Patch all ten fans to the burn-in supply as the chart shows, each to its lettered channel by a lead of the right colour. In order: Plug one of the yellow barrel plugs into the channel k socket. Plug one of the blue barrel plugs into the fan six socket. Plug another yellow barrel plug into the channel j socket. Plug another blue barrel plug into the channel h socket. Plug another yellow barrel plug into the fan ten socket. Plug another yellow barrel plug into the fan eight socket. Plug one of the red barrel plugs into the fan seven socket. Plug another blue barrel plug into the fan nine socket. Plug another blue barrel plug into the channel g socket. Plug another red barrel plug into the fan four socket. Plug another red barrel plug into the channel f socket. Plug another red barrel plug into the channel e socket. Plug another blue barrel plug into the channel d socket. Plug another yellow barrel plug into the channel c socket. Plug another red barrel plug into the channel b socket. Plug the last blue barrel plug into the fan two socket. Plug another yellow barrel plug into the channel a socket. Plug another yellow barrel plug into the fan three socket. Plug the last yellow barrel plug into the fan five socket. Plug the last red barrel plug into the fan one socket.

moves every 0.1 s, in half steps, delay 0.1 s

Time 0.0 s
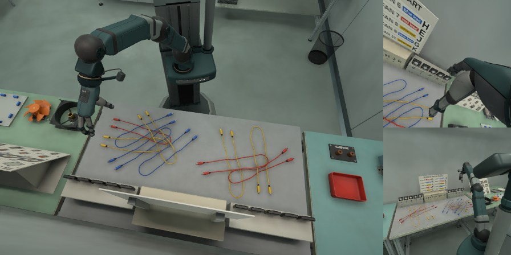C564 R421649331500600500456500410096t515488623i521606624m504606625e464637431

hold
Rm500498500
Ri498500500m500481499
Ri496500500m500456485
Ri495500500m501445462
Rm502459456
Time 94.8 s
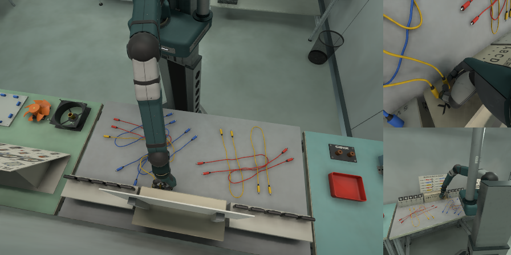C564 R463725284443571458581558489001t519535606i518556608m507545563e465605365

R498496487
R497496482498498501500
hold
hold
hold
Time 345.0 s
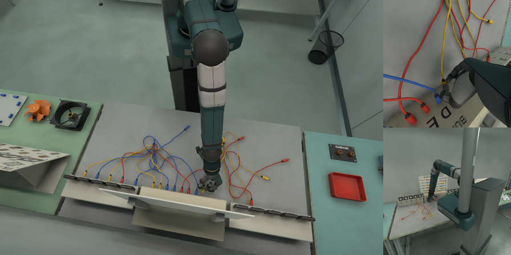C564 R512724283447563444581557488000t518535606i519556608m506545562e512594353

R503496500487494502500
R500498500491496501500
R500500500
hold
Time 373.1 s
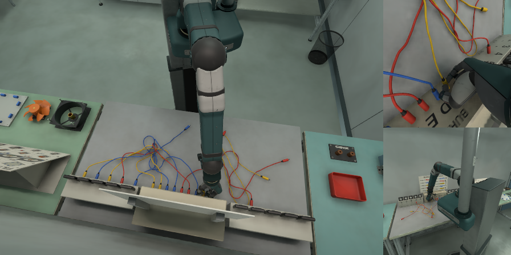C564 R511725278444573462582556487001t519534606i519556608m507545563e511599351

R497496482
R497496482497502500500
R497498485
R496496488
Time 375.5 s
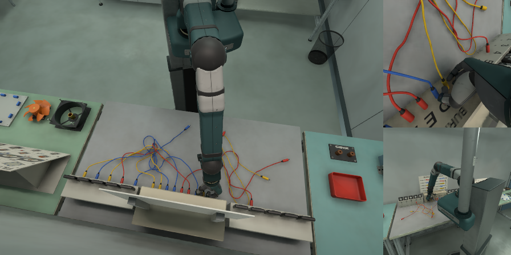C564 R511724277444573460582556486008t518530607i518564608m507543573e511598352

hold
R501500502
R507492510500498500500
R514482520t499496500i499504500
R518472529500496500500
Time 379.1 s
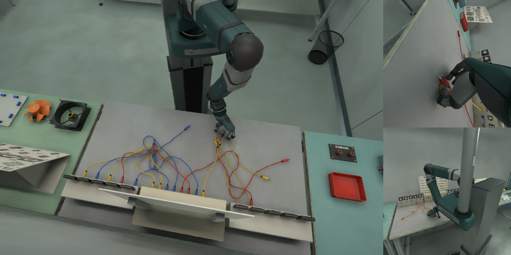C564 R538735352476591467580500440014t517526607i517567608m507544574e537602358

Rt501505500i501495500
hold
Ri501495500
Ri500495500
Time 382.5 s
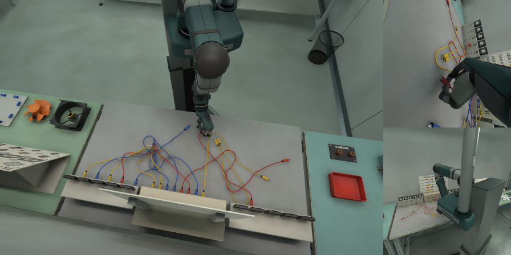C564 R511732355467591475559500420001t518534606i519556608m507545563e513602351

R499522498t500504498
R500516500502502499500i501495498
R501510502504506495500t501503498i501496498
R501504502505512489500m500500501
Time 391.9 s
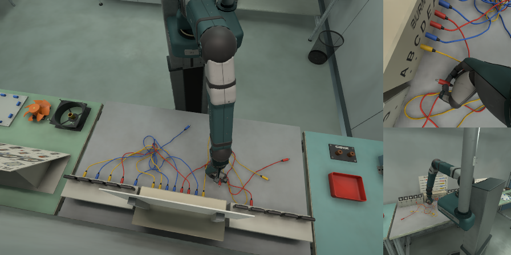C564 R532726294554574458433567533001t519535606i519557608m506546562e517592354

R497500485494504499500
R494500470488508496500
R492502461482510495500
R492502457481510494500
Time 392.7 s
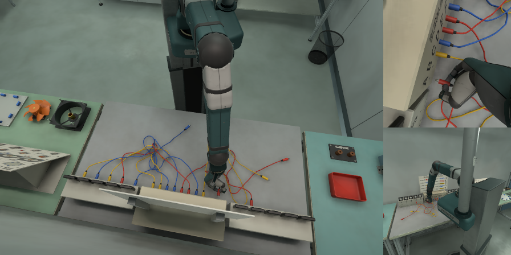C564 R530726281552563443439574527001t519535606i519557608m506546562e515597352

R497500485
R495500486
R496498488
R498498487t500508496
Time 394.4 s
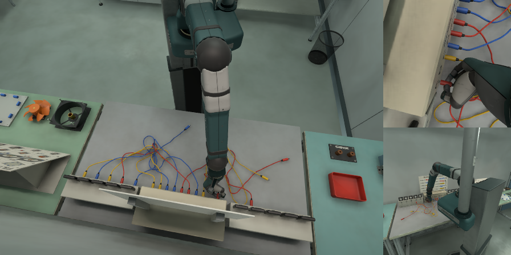C564 R529725276552563442439575527000t515536605i519556607m506546562e514599352

hold
Rt503511495i502490495
Rt501504498i501496498
Rt500499500i500501500
Rt500497501i500503500
Rt500496500i499504499
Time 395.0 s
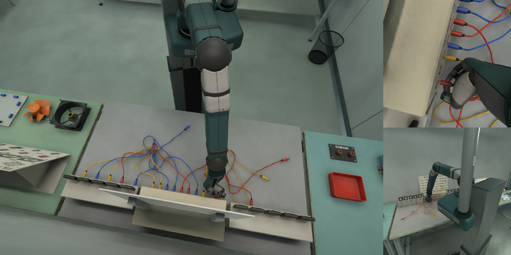C564 R529725276552563442439575527002t515535606i519559607m506546562e514599352

hold
hold
Rt501499500i499502500m500499505
Rt502500501i500502501m500498507
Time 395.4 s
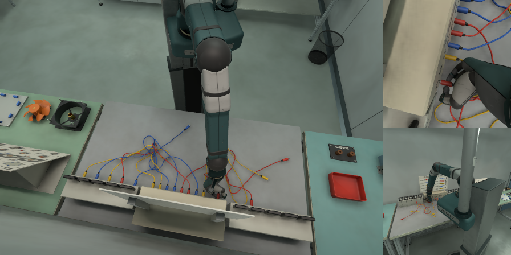C564 R529725276552563442439575527007t515531606i518561607m506545562e514599352

Rt502500501m500499508
Rm500499507
Rm500500502
Rm500500503
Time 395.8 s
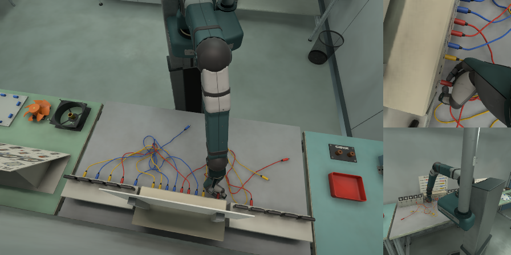C564 R529725276552563442439575527007t517531607i518563607m506543572e515599352

Rm500500503
Rm500500502
Rm500500501
hold
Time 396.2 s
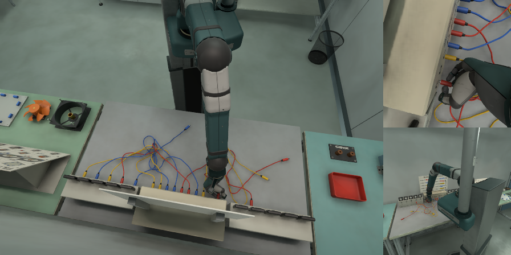C564 R529725276552563442439575527007t517531607i518563607m506543574e515599352

R500500503
R494492512
R489484522500502500500t500497500i499502500
R488474535
R490466541500498500500i499503500
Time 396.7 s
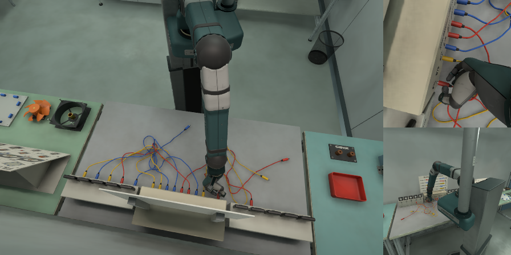C564 R528724279551563442439575527008t517531607i518564608m506543574e514596352

R497456541499482506500
R507452537498464511500
R512452528495444518500
R514456520495430523500i500499500
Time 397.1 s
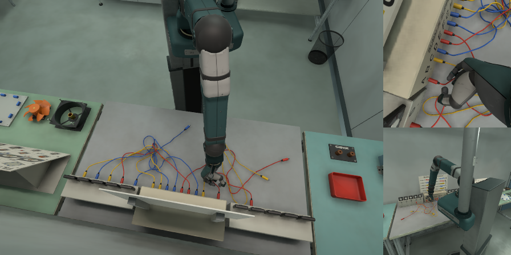C564 R528714289558565451431571514011t517528607i517566608m506543574e513581357

R515460514494422526500
R514466512492418527500
R512476506494416529500
R506488498494416529500
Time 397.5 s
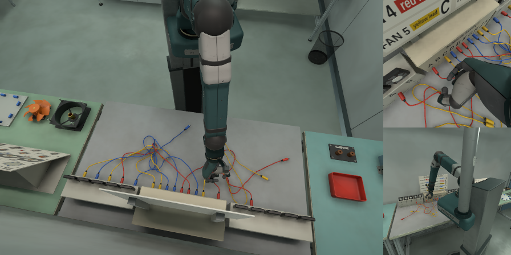C564 R531706293563576484424556466011t517528607i517566608m506543574e513575360

R504496495492416530500
R504498495492416530500
R505496494492418530500
R507498495492418530500
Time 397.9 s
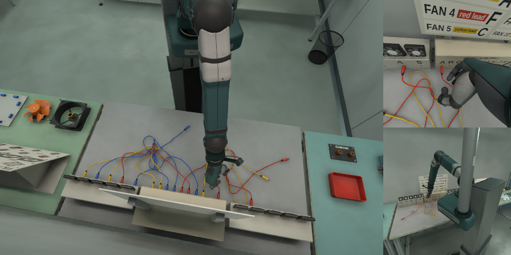C564 R531705293547587511445539426011t517528607i517566608m506543574e512575359

R508498497492418530500
R506498498493418532500
R506498501493418532500
R507500503490418531500
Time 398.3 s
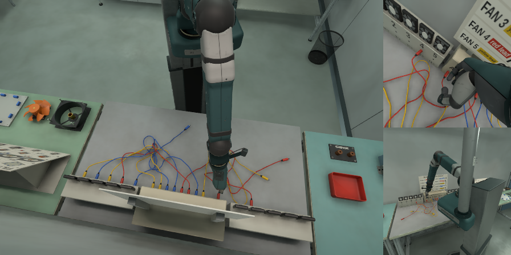C564 R530705293509596526499526403011t517528607i517566608m506543574e514576359

R507500503490418531500
R507500503491418533500
R505502504491418533500
R501506502491420533500
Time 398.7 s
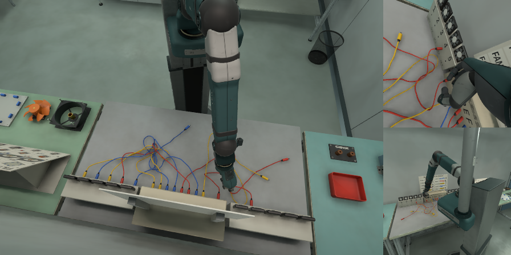C564 R530705293472595513550526417011t517528607i517566608m506543574e517576360

R500516493490418534500
R497526482490420534500
R494530477489426532500
R491530477489432530500
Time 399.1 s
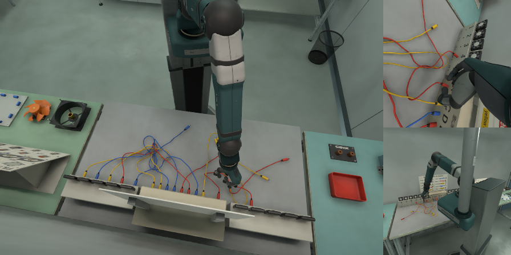C564 R529709289450585481581538456011t517528607i517566608m506543574e519581358

R491530477491444526500
R491532477494458519500
R493532476496476512500
R494532475t501501500
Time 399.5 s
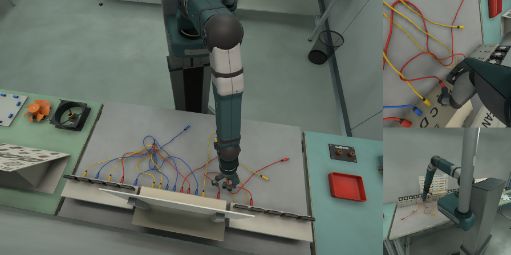C564 R527714284448575459585550484011t517528607i517566608m506543574e519586356

R496524481498498501500t501504499i501497499m500500499
R497516490t501505498i501495498m500500498
R499508496t500503499i500497499m500500499
Rt500499500i500501500m500500501
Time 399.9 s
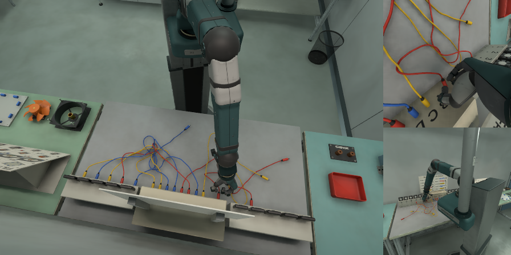C564 R526720280448573456584552487007t518531606i518563607m506543573e519593354

Rt499496501i499503501
Rt500496501
hold
hold
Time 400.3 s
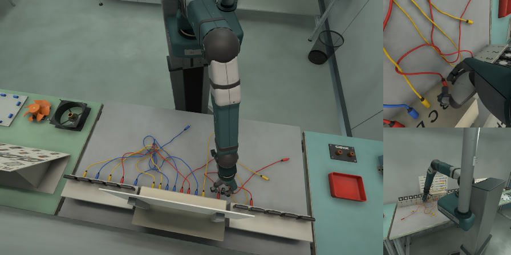C564 R526720279448573456584552487010t517529606i518565607m506543574e519593354

R505506494499502498500
R511514488499504498500
R507520485499504498500
R501518487
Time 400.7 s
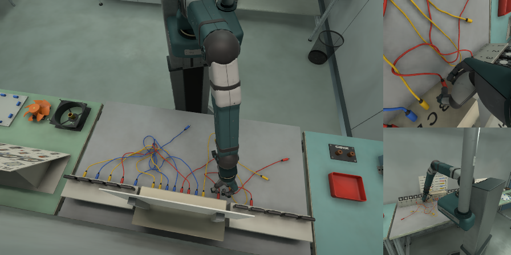C564 R528721278448573456585551485011t518528606i518565607m506543574e520596353

R496514491499502498500
R494510495
R497506495
R499502498500500500500
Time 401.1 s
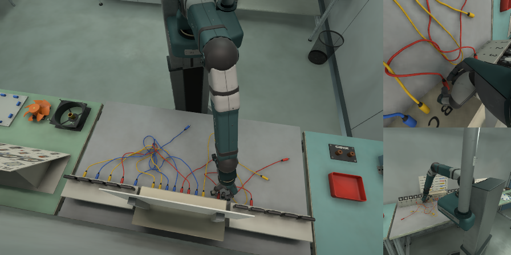C564 R527725276448574457585550483011t518528606i518565607m506543574e519600353

hold
Rt500505500i501496501
hold
Ri501495500
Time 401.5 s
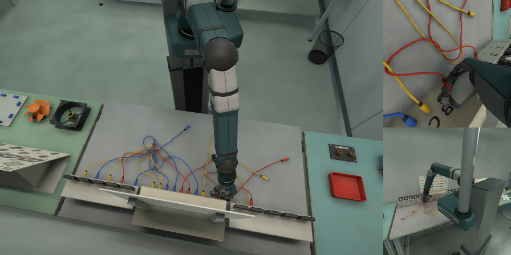C564 R527725276448574457585550483006t518531606i518562608m506543574e519600353

Rt500502500i500495500
Rt500502500i500495500
Ri500495500
Rt500498500i500499500
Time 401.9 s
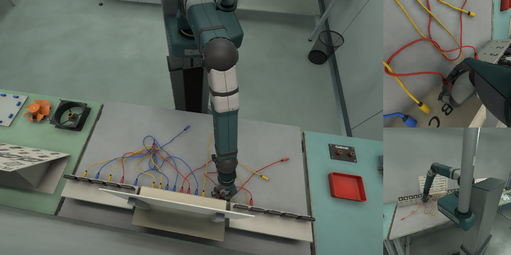C564 R527725276448574457585550483002t518534607i518557609m506543574e519600353

Rt500503497i501495496m500500499
Rt501510494i502490493m500500497
Rt502514492i503487492
Rm500500497
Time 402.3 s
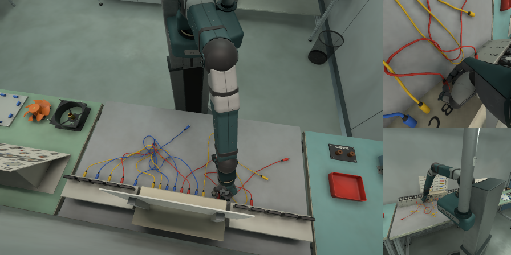C564 R527725276448574457585550483001t518534606i518557608m506543572e519600353

Rt502515493i503486492m500500497
Rt502515492m500500497
Rm500500497
hold
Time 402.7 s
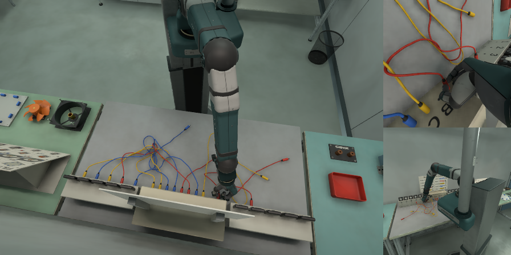C564 R527725276448574457585551484001t518534606i518556608m507543568e519600353

R500500503i503486491m500500497
R501500509
R503500518m500500497
R503500525
R502500520500498500500
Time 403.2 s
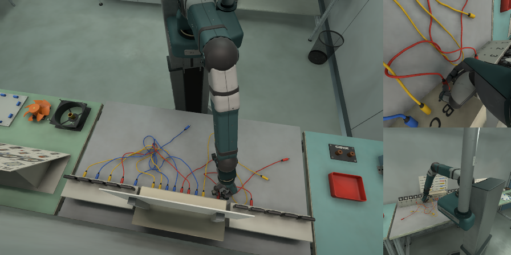C564 R527725278448574457585550484001t518534606i519556608m507543565e519599353

R502500516m500501499
R503500515
R501500509
hold
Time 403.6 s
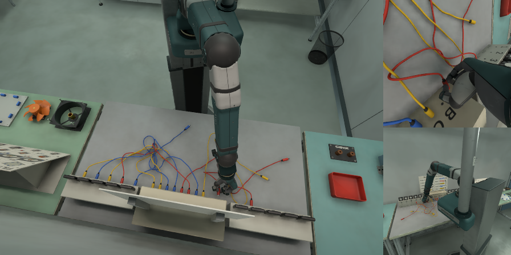C564 R528725282448574456585550484001t518534606i519556608m507544563e520596353

hold
hold
R488496501504498502500
R475494503506498505500
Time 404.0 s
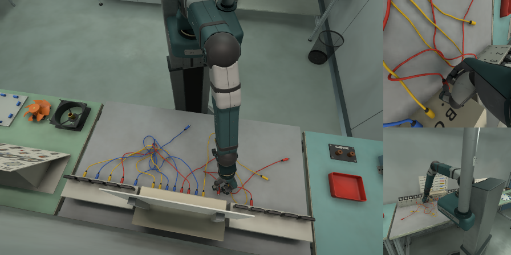C564 R528725282448574457585551485001t518534606i519556608m507544563e520596353

R470496502508498504500
R470500499508498504500
R475502496507500503500
R482502498504500502500
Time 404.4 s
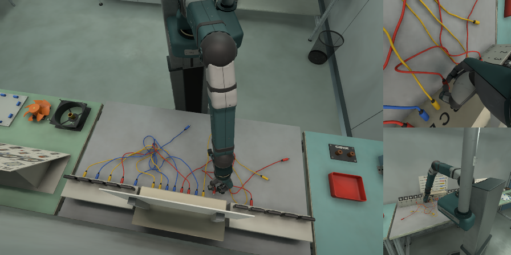C564 R522724282446574459583554488001t518534606i519556608m507544563e517596353

hold
R497500500
hold
hold
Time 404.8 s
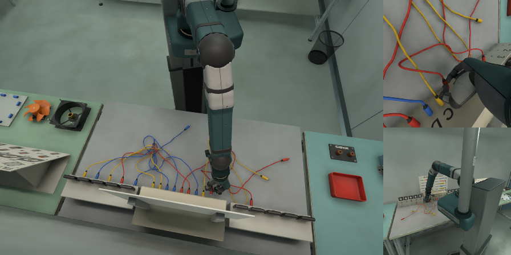C564 R520725282446574461583555489001t518534606i519556608m507544563e516597353

hold
R497500492497500500500
R497500485496500501500
R496500483
R497502485498500501500
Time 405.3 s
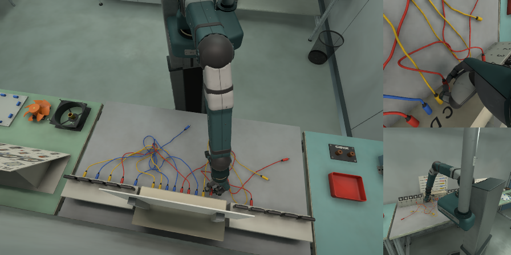C564 R519725280446574459583555489001t518534606i519556608m507544563e516598352

R498500487
R496500488
R498498487
R498498487
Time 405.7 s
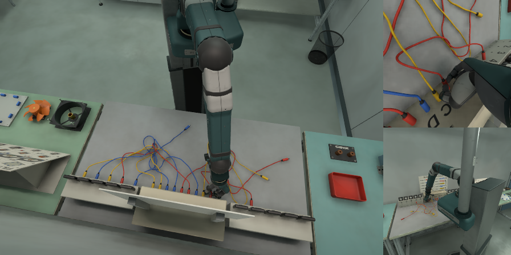C564 R519725277446573459583555488001t518534606i519556608m507544563e515599352

R497498490
hold
hold
hold
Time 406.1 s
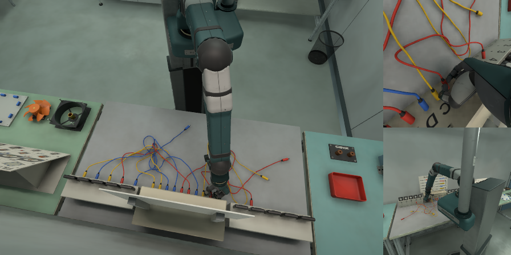C564 R519725276446573459583555489001t519534606i519556608m507544563e515600352

hold
hold
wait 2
R498498494502504499500
R500498493503508498500
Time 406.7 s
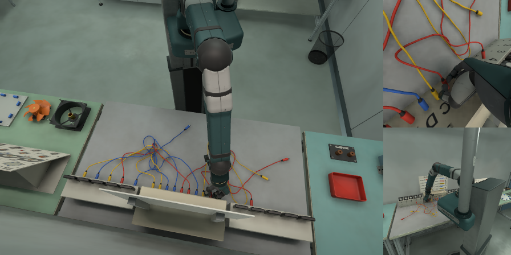C564 R519725276445573459583555488001t519534606i519556608m507544563e515600352

R500498490503508498500
R498498487502506499500
R497498485
R497498482500502500500
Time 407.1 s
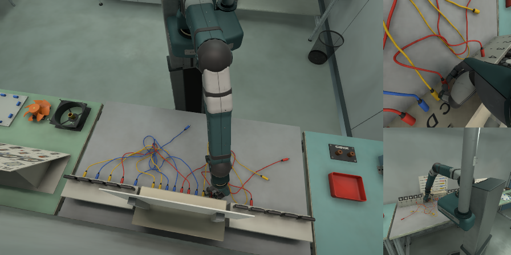C564 R519725276445575464583554486001t520534606i519557608m507544563e515601352

R496496483
R496496483
hold
hold
